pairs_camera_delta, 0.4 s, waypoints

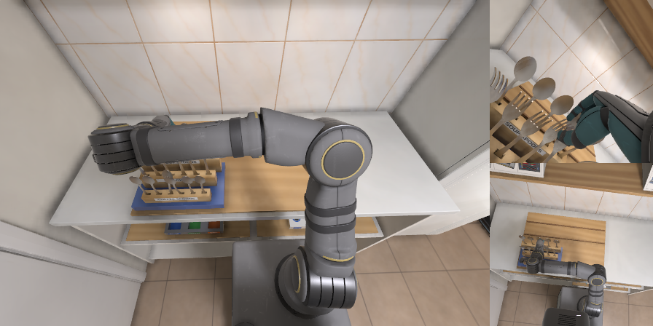R -192 -58 499, 1 34 94, 4 -94 34, 11, tips 12 22 105, 13 56 105, 6 36 63. Base. Head -2 53. Camera 596, 0 -60 -80

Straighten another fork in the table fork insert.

position x=+1 y=+1 z=+3 grip=-3 thumb thumb_x=+0 thumb_y=+4 thumb_z=+0 index index_x=+0 index_y=-1 index_z=+0 middle middle_x=+0 middle_y=+0 middle_z=+0 | base forward=+0 left=+0 turn_left=+0.0
